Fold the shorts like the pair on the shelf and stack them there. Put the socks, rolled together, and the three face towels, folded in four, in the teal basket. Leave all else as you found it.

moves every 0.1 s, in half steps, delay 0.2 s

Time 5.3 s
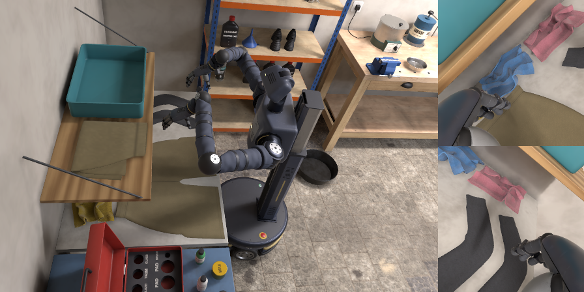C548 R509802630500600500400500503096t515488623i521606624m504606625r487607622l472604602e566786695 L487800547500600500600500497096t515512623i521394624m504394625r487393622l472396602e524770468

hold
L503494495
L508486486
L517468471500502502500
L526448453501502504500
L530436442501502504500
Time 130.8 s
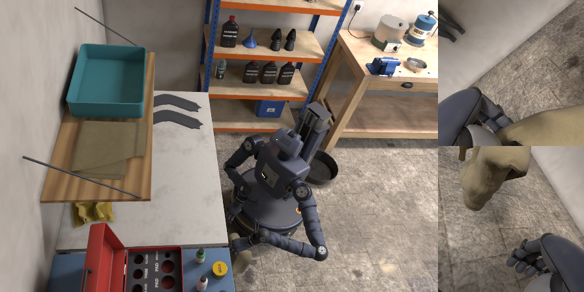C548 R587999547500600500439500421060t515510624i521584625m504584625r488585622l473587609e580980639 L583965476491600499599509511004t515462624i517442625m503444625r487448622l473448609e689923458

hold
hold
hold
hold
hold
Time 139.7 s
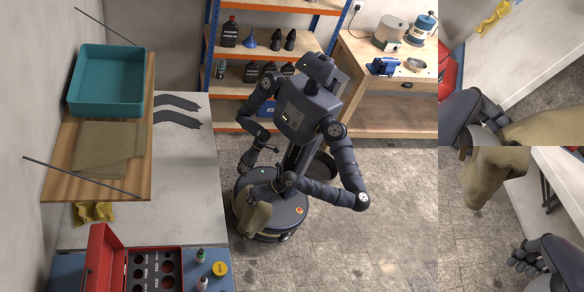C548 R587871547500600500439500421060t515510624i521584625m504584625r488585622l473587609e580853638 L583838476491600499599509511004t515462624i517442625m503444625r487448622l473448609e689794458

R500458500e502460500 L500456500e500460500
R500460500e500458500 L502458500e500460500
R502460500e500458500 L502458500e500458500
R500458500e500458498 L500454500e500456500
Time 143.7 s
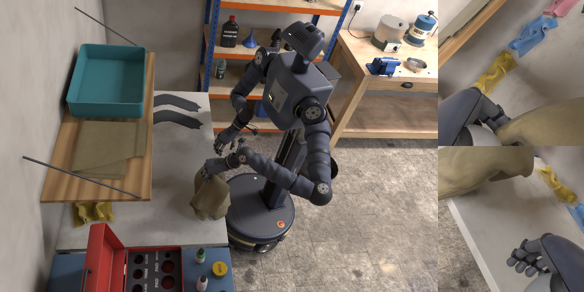C548 R547835549500600500417500444060t515510624i521584625m504584625r488585622l473587609e569816640 L522802483492600502598509482003t516462624i517442625m503445625r487448622l473448609e614758434

B509500464
R504498499 L504496499 B505500480
L506496497
R504498497
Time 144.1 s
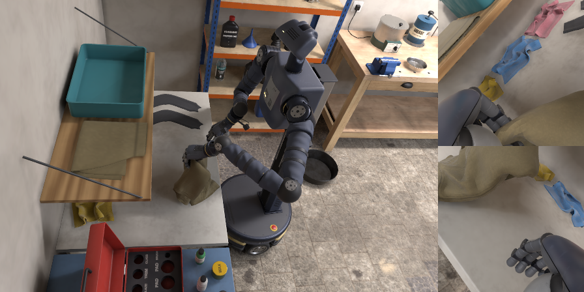C548 R540835559500600499411500455060t515510624i521584625m504584625r488585622l473587609e573816645 L506802496492600503595508469003t517461624i517442625m503445625r487448622l473448609e594759435

L504498497
hold
hold
hold
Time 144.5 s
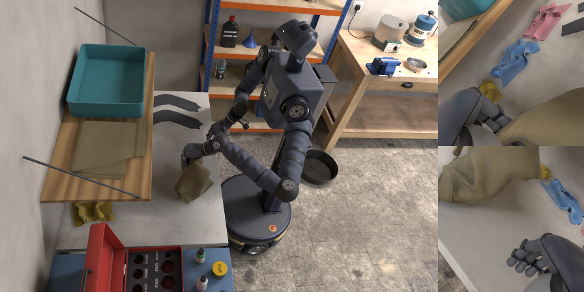C548 R540835559500600500410500456060t515510624i521584625m504584625r488585622l473587609e573816645 L506802496492600503594509468003t517461624i517442625m503445625r487448622l473448609e595758435

hold
hold
hold
hold
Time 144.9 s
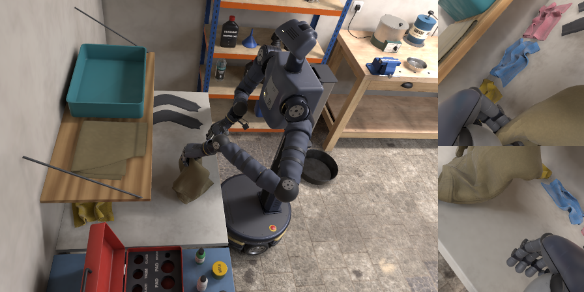C548 R540835559500600500410500455060t515510624i521584625m504584625r488585622l473587609e573816645 L506802496492600503594509468003t517461624i517442625m503445625r487448622l473448609e595758435

hold
hold
hold
hold
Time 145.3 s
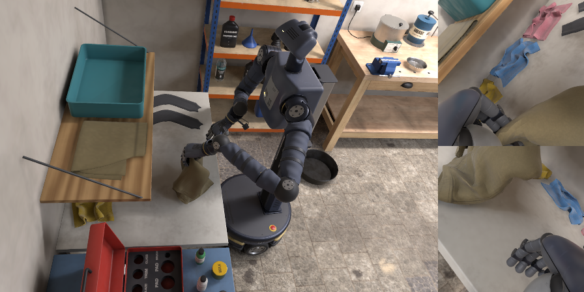C548 R540835559500600500410500455060t515510624i521584625m504584625r488585622l473587609e573816645 L506802496492600503594509468003t517461624i517442625m503445625r487448622l473448609e595758435

hold
hold
hold
hold
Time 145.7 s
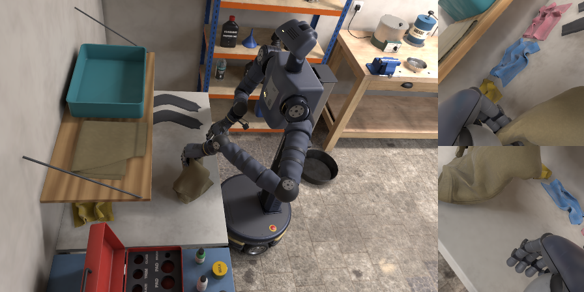C548 R540835559500600500410500456060t515510624i521584625m504584625r488585622l473587609e573816645 L506802496492600503594509468003t517461624i517442625m503445625r487448622l473448609e595758435

hold
hold
hold
hold
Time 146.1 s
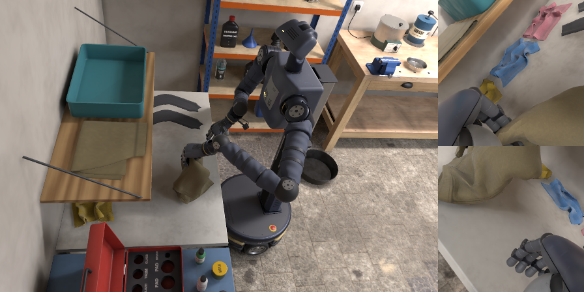C548 R540835559500600500410500456060t515510624i521584625m504584625r488585622l473587609e573816645 L506802496492600503594509468003t517461624i517442625m503445625r487448622l473448609e595758435

hold
hold
hold
hold
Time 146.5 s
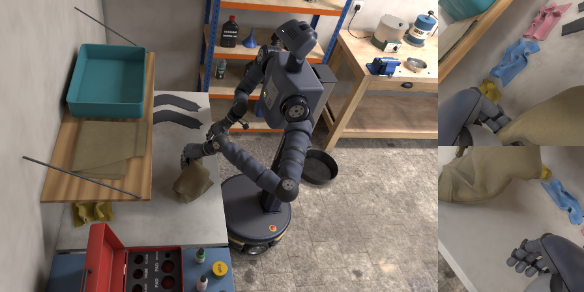C548 R540835559500600500410500456060t515510624i521584625m504584625r488585622l473587609e573816645 L506802496492600503594509468003t517461624i517442625m503445625r487448622l473448609e595758435

hold
hold
hold
hold
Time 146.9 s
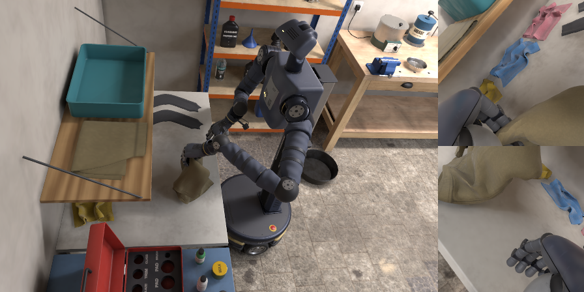C548 R540835559500600500410500456060t515510624i521584625m504584625r488585622l473587609e573816645 L506802496492600503594509468003t517461624i517442625m503445625r487448622l473448609e595758435

hold
R496496501 L494504501500498502500
R489490504500498500500 L486512501501496504500
R479480506500494500500 L471526499502494510500
R469474510500494500500 L459536499504492513500
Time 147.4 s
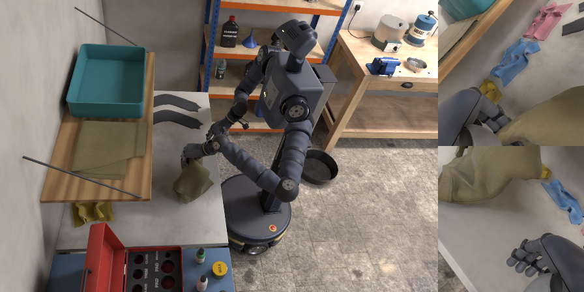C548 R540834559500600500411500455060t515510624i521584625m504584625r488585622l473587609e572816645 L505802496491600503595510469003t517461624i517442625m503445625r487448622l473448609e594759435

R465472510500494500500 L455542498504490513500
R467472510500492500500 L453542500504490513500
R469474510500492500500 L453542500502490514500
R471476509500494502500 L455542500502490512500
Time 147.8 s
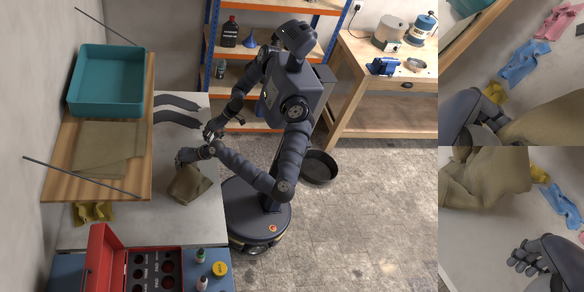C548 R533829561500600500413500451060t515510624i521584625m504584625r488585622l473587609e566814646 L496810496482598505595518475003t517461624i517442626m503445625r487448622l473448609e591766438

R471478509500494502500 L455544500502492512500
R473478509500494500500 L455546500502492510500
R475480509500494500500 L457548500502492510500
R477482508500496500500 L458548502500492510500
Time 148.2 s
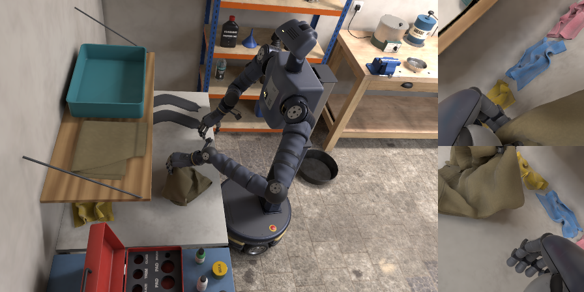C548 R527824563499600500415499447060t515510624i521584625m504584625r488585622l473587609e561812647 L486820496474596505595527482003t517461624i517441626m503445625r487448622l473448609e587775444

R477484510500496500500 L460548501499492508500
R477484510500494500500 L458546502501492508500
R477484508500494500500 L455544500501494508500
R475484509500494500500 L456544502501494508500
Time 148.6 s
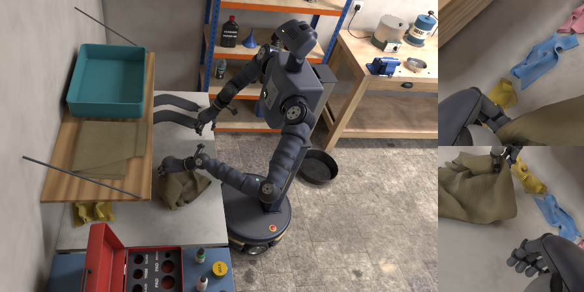C548 R522820565500600500417500444060t515510624i521584625m504584625r488585622l473587609e557809648 L477830496468595504594533487003t516461624i517441626m503445625r487449622l473448609e583783451

R473482509500492500500 L451538501499494508500
R471480509500492500500 L449534501499494508500
R467478508500490500500 L445530500501494508500e467520543
R467478506500490500500 L447528499501494508500e465516543
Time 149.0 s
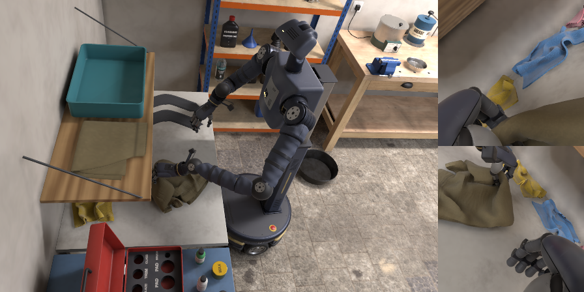C548 R516816566500600500421500439060t515510624i521584625m504584625r488585622l473587609e553806650 L466839496463593503592538491003t516461624i517441626m503444625r487449622l473448609e577790459

R472482505500492500500 L457518500
R482488503500494500500 L474510501499498504500m501510495
L487502498
L498502500
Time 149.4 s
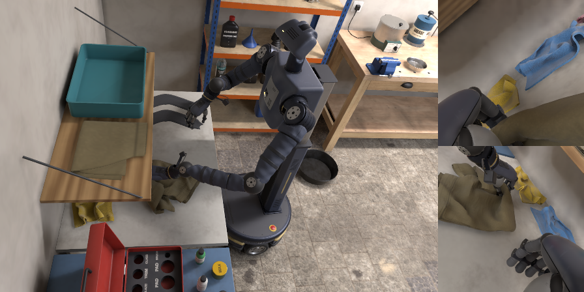C548 R510812568500600500425500434060t515510624i521584625m504584625r488585622l473587609e548803651 L456844496459591503591541494003t516461624i517441626m503444625r487448622l473448609e571792466

hold
hold
hold
hold
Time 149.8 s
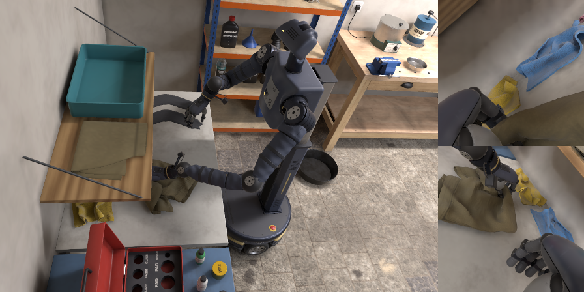C548 R510812568500600500425500434060t515510624i521584625m504584625r488585622l473587609e548803651 L455845496458591502591542494003t516461624i517441626m503444625r487448622l473448609e571792467

Lt503470485i503520492m502509496l499499500
Lt501486494i503508497m501497499r500490502l498490502
Lt499514501i503487500m501486500r499477502l498478502
Lt497529501i500480500m500474500r500474500l499473501
Lt497533501i500475499m500476500r501482499l500480499
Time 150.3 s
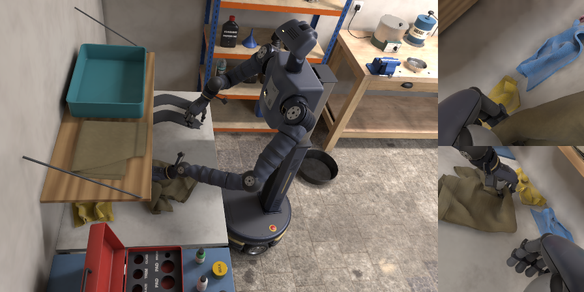C548 R510812568500600500425500434060t515510624i521584625m504584625r488585622l473587609e548803651 L455844496458591502591542494008t517462623i521439626m504439625r487439623l471438611e571792467

Lt499523500r502490498l502486498
Lt500509499i500492499r501492499l502492498
Li500499500m500499500
hold
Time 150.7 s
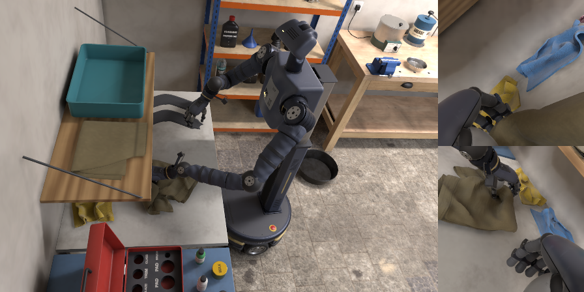C548 R510812568500600500425500434060t515510624i521584625m504584625r488585622l473587609e548803651 L455844496458591502590542494061t515491624i521415625m504415625r488418622l472414610e571792467

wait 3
Lt500500501
hold
L502496498
L503488495500500502500
L509474492501500506500
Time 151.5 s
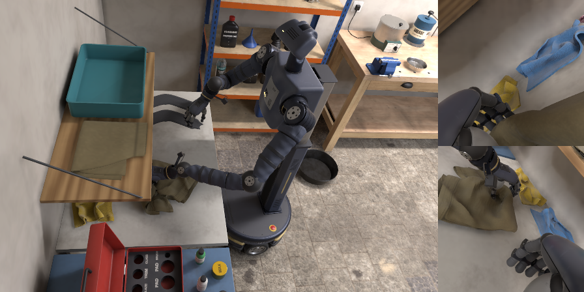C548 R510812568500600500425500434060t515510624i521584625m504584625r488585622l473587609e548803651 L455844496458591502591542494060t515491625i521415625m504415625r488415622l472413609e571792467

L518458485501500508500
L525444481501500506500t500499500i500502500m500501500r500505500l500505500
L530444476501500504500t500494500i500504500m500502500r500506500l500506500
L532450474t500500499i501500500m500500499r500499500l500501500
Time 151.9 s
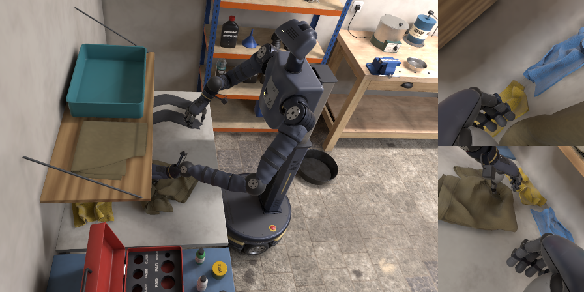C548 R510812568500600500425500434060t515510624i521584625m504584625r488585622l473587609e548803651 L458836493454589503589546495060t515491625i521416625m504416625r488416622l473414609e576791461

L532454472500500498500i500499500m500499500l500496500
L533454472499502494500t500503500i500498500m500499500l500496500
L535456471501504492500t500501500l500497500
L539458469500506488500l500499500
